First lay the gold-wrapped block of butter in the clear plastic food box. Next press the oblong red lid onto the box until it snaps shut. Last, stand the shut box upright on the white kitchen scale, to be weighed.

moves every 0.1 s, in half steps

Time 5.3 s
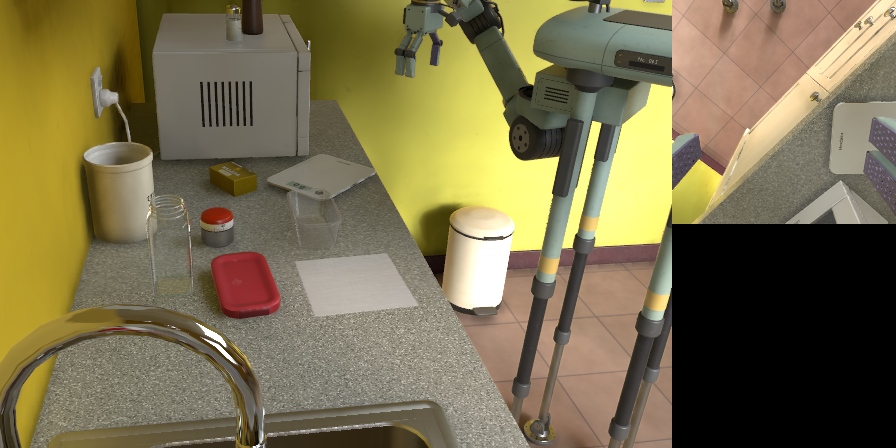C527 R550598649500600500441500419120e593581715

hold
R490502497500504500500
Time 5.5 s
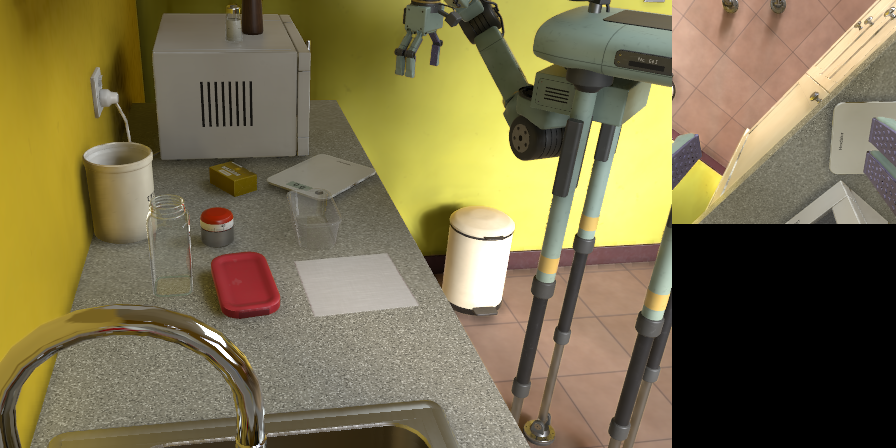C527 R550598649500600500441500420120e593581715

R477504493499512497500
R459508485497522497500e471500485
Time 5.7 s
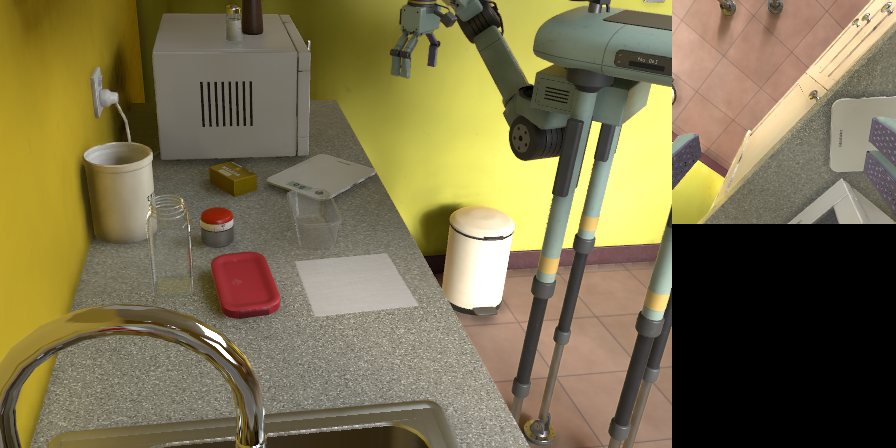C527 R547599649501600499436500423120e592581715

R442512479497530497500e454506479
R432516476497536497500e450506474
